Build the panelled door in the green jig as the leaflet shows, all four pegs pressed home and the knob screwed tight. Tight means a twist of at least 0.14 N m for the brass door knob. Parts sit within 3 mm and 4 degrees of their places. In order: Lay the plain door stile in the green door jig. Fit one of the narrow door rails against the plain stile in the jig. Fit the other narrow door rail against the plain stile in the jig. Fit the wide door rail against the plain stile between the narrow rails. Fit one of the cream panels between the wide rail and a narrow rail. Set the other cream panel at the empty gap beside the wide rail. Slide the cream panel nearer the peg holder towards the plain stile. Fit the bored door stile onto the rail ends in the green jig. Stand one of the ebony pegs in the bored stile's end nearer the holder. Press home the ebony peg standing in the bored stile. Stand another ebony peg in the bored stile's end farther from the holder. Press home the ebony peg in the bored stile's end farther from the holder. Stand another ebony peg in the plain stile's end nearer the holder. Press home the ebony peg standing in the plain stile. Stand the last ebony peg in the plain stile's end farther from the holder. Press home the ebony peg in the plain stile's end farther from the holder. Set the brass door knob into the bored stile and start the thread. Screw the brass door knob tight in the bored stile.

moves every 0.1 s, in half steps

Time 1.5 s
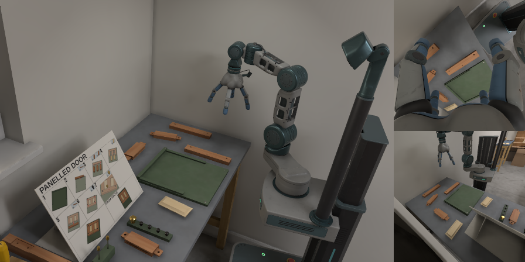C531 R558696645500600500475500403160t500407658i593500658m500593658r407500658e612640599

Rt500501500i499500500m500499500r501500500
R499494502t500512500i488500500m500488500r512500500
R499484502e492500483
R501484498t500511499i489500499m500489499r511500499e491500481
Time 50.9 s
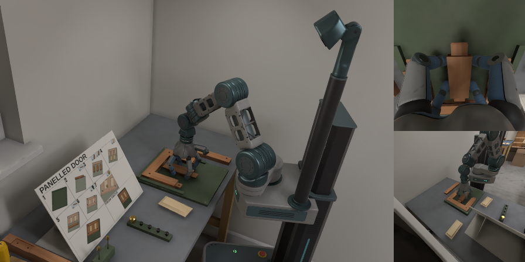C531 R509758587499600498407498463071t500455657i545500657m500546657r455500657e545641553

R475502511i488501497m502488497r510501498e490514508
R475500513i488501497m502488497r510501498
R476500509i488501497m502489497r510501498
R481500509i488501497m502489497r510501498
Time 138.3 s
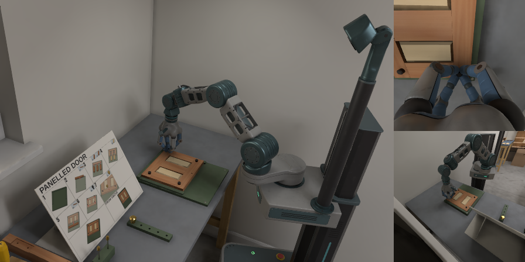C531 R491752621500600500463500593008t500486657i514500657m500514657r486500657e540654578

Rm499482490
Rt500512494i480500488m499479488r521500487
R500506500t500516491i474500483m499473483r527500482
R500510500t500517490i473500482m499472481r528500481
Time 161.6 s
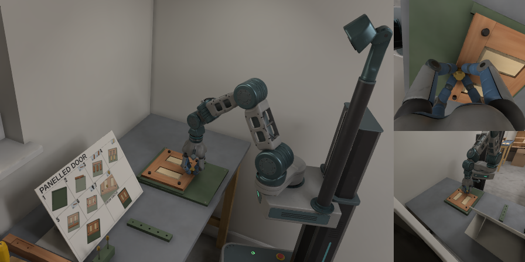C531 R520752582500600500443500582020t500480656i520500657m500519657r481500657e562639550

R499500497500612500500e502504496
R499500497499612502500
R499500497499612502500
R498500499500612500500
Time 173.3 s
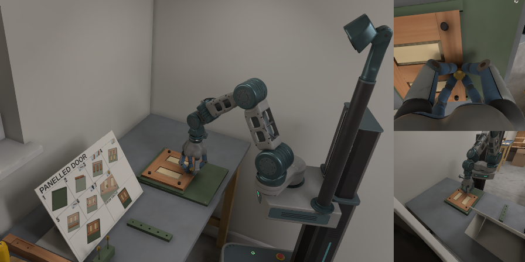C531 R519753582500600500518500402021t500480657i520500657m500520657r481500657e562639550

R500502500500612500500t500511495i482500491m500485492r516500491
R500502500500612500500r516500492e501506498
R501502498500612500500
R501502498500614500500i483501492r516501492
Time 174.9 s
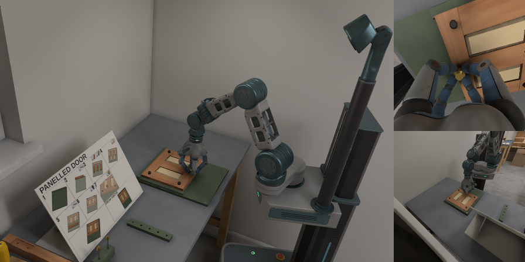C531 R520753582500600500502500600020t500480657i520500657m500520656r481500657e562639550

R498500499500612500500i483501491r516501492
R499500497500612500500i483502491r516502492
R498500499500612500500i483502491r516502492
R498500499500612500500i483502491r516502492
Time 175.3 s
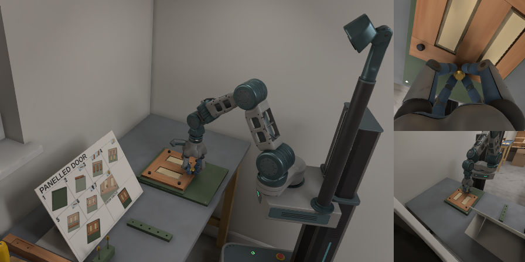C531 R520753582500600500575500566020t500480657i520500657m500520656r481500657e562639550

R498500499502612501500i483502491r516502492
R498500499500612500500t500508497i486502494m500488495r513502494
R498500499500612500500t500503499i495501498m500496498r505501498
R498500499500608500500t500499500i501500500m500501500r499500500
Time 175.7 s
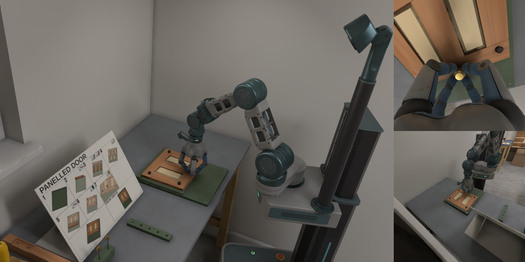C531 R519753582500600500599500489021t500480657i521500657m500520657r480500657e562639550

R500500500500570500500t500497500i503500500m500503500r497500500e504504495
R500500500500522500500t500496500i503500500m500504500r496500500
R500498500500466500500
R500500500500420500500m500501500
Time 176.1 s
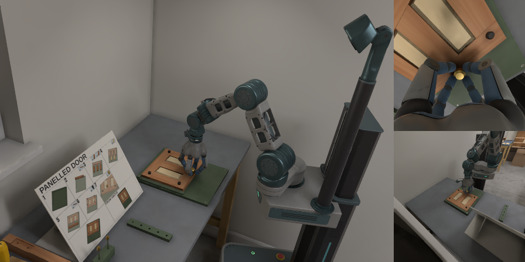C531 R519753582500600500595500469029t500476657i524500658m500524657r477500657e562640550

R500500500500396500500i501500500m500501500r498500500
R500500500500392500500t500499500i501500500m500501500r498500500
R499500502500392500500i501500500
R500500500500392500500i501500500m500501500
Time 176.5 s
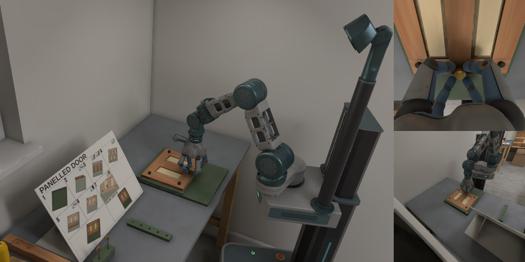C531 R519753582500600500589500545031t500475657i525500658m500525657r475500657e562639550

R500500500500392500500e502506496
R502500501500392500500
R502500501500392500500
R500500500500394500500
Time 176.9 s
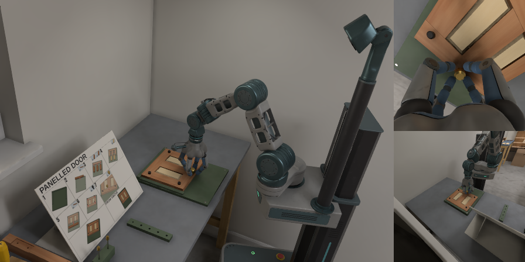C531 R520753582500600500530500596032t500475657i526500658m500525657r475500657e562639549

R500500500500394500500
R500498500500392500500
R499500502500392500500
R500500500498392499500t500504500i495500500m500496500r504500500
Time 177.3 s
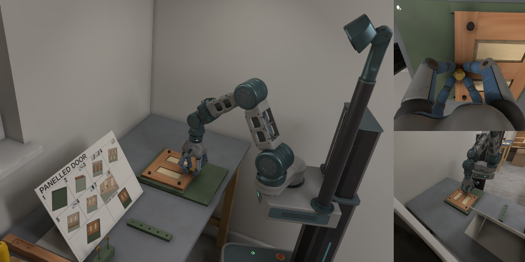C531 R519753582500600500452500588032t500474657i526500658m500525657r475500657e562639550

R500500500498392499500r505500500e501506498
R500500500500398500500t500505500i494500500
R501500498500432500500t500505500i494500500m500496500r505500500
Rt500505500i494500500m500501500r500500499
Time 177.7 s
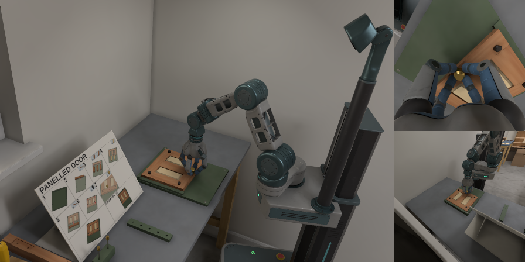C531 R520752582500600500407500538024t500479658i520500658m500522657r478500658e562639550

R500500500500496500500t500501499i496500498m500498499r504500498
Rt500505497i491500495m500491496r511500495
R499502502t500509495i485500491m500484493r518500492
Rt500514493i478500488m500478489r524500488
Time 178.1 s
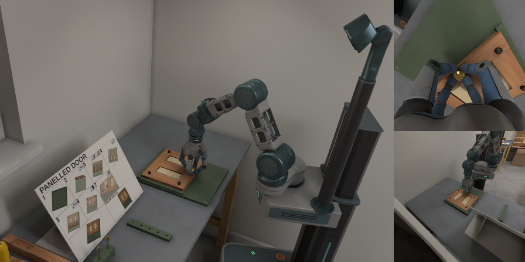C531 R519753582500600500407500536021t500481657i519500657m500521657r479500657e562639550

R499502502500504500500t500514493i477500487m500478488r524500487
R500502500500540500500r524500487
R500502500500582500500t500515492i475500485m500477487r526500485
R499502502500602500500t500517491i473500483m500474485r529500483
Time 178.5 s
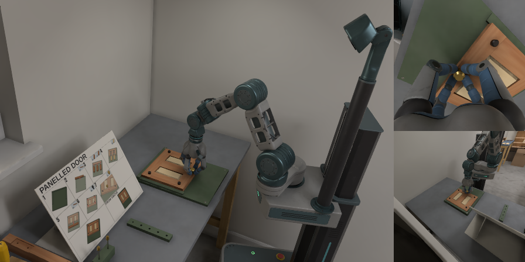C531 R519753582500600500421500562020t500481656i518500657m500520657r479500657e562639550

R500502500500606500500t500519489i470500480m500471482r532500480
R500502500500608500500i468500479m500469481r533500479
R502502501500608500500t500519489m500469480
R502502501500606500500i469500479e501506498
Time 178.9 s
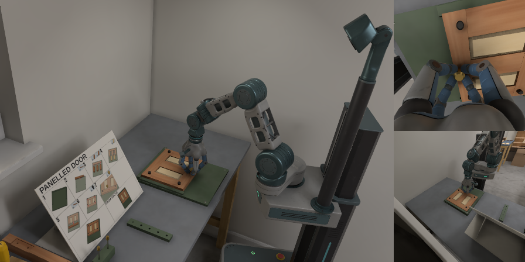C531 R519753582500600500489500599019t500482656i518500657m500520657r480500657e562639550

R502502501500606500500
R500502500500606500500
R500502500500606500500
R501502498500606500500
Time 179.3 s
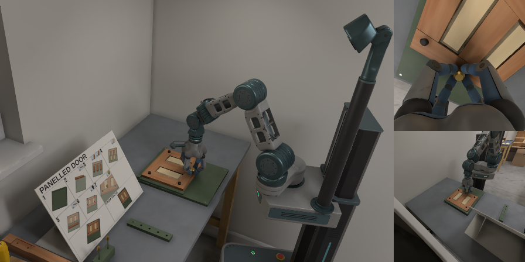C531 R519753582500600501563499578019t500482656i518500657m500520656r480500657e562639550

R501502498499608502500
R501502498499608502500
R499500497500608500500e502504496
R499500497500608500500
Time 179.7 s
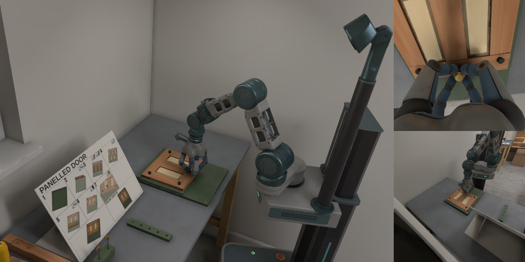C531 R520753583500600500599500511019t500482656i517500656m500520657r479500657e562639550

R499500497500604500500
R500502496500570500500
R497500497500530500500t500517491m499468480r534501478
R498500495i471501481m499468480
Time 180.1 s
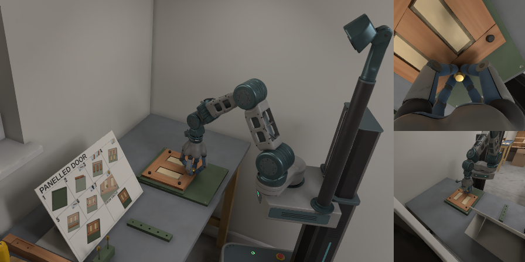C531 R520753583501600500593500462019t500483655i517500656m500521657r479500657e562639550

Ri471501481m499468480r534501478
Rt500513493i476501486m499473485r528501484
Rt500505497i490500495m499489495r511500495
Rt500499500i501500500m500501500r499500500
Rt500497500i503500500m500503500r497500500
Rt500497500i503500500m500503500r496500500
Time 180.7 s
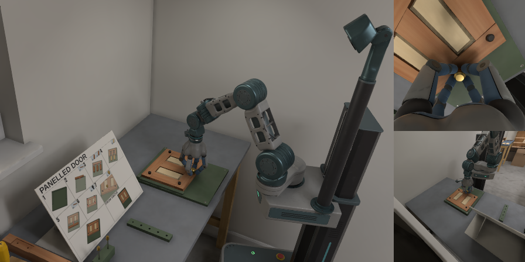C531 R520753583501600500592500461024t500481656i520500657m500524657r477500658e562639550

hold
hold
Ri499500499m500499500
hold
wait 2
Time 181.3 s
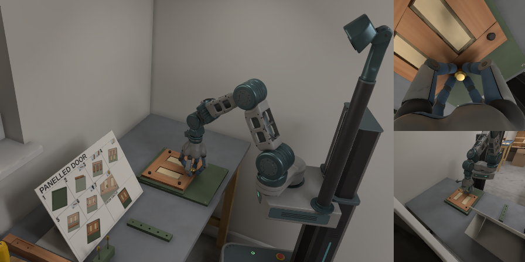C531 R519753582500600500592500461026t500479655i522500657m500524657r474500658e562639550

R497498501i498500499
R495498502
R492500503
R491500505m500500499
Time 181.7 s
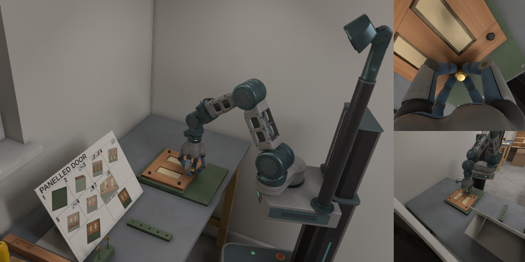C531 R518753583500600500592500461027t500479655i522500656m500525658r474500658e561640550

R491500505i498500499m500499499
R492500503
R495500502i498500499
Rm500495498
hold
Rm500493497
Rt500495501i505500500m500497498r496500500
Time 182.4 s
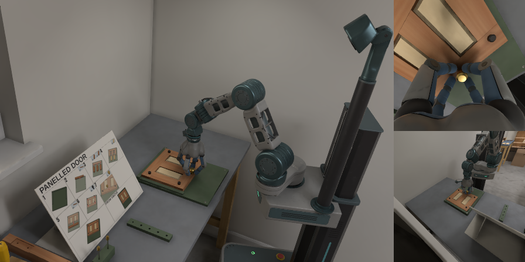C531 R518753583501600500592499461030t500479655i521500656m500528658r474500658e560640551

R503494499t500481502i521500500m500511498r484500500
R511484496t500473502i531500500m500523498r477500500
R513464495501500503500i524500501m500524498
R511444494502500505500t500488500i512500501m500514501
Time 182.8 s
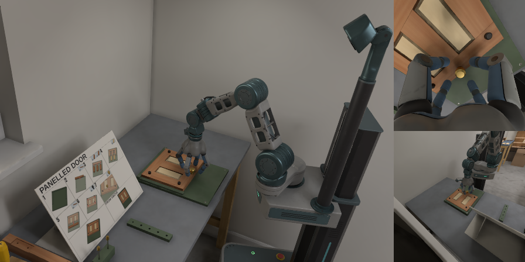C531 R519749582499600500592501461071t500455658i546500657m500545656r455500658e564638548

R517428492502500514500m500504501
R524422491505500524500
R531426490507500529500
R529434489507500529500
